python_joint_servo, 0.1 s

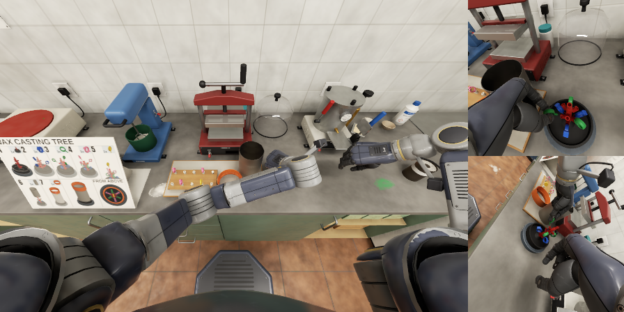R joints 87 63 -65 87 97 -95 -86, 411 -409 172, 23 -4 -97, 20 98 1, 13, tips 15 27 125, 15 67 125, 6 43 74, -10 40 66, -22 39 59. L joints -33 49 -46 73 -7 -101 115, 455 -195 121, 21 -37 -91, -80 -60 6, 0, tips 15 -41 124, 16 -53 126, 7 -44 67, -10 -42 60, -22 -40 54. Torso joints 668. Base. Head 0 53. Camera 108 -4 641, 61 0 -80, 0 -100 0
right.servo_j([1.516, 1.094, -1.136, 1.524, 1.688, -1.661, -1.495])
right.gripper.move(0.013)
right.move_thumb(0.015, 0.027, 0.125)
right.move_index(0.015, 0.067, 0.125)
right.move_middle(0.006, 0.043, 0.074)
right.move_ring(-0.010, 0.040, 0.066)
right.move_little(-0.022, 0.039, 0.059)
left.servo_j([-0.579, 0.857, -0.799, 1.273, -0.115, -1.757, 2.002])
left.gripper.move(0.000)
left.move_thumb(0.015, -0.041, 0.124)
left.move_index(0.016, -0.053, 0.126)
left.move_middle(0.007, -0.044, 0.067)
left.move_ring(-0.010, -0.042, 0.060)
left.move_little(-0.022, -0.040, 0.054)
torso.move(0.668)
base.move(0.000, 0.000, 0.000)
head.move(0.000, 0.918)

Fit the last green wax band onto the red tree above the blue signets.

right.servo_j([1.516, 1.094, -1.136, 1.523, 1.688, -1.661, -1.496])
right.move_thumb(0.015, 0.026, 0.124)
right.move_index(0.015, 0.066, 0.126)
right.move_little(-0.021, 0.039, 0.059)
left.servo_j([-0.579, 0.847, -0.800, 1.266, -0.120, -1.740, 2.009])
left.move_thumb(0.016, -0.047, 0.123)
left.move_index(0.017, -0.046, 0.123)
left.move_little(-0.021, -0.040, 0.054)
head.move(-0.001, 0.917)
